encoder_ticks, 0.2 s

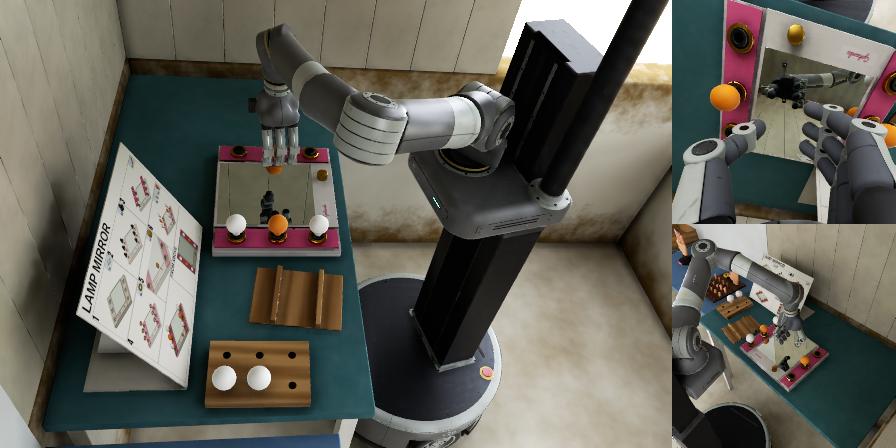R joints -31 69 -87 122 46 91 157, 439 -232 977, 0 -1 -100, 4 100 -1, 49, tips 0 -37 176, 30 34 178, 0 36 178, -30 35 178. Torso joints 812. Base. Camera 745 837 1923, -29 -62 -73, -94 31 11
1695,2835,1060,3435,2577,3083,3833,49,0,-37,176,30,34,178,0,36,178,-30,35,178,812,0,0,2048

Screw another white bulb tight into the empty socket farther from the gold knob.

1628,2821,1065,3450,2576,3071,3796,49,0,-37,176,30,34,177,0,36,178,-30,35,178,812,0,0,2048
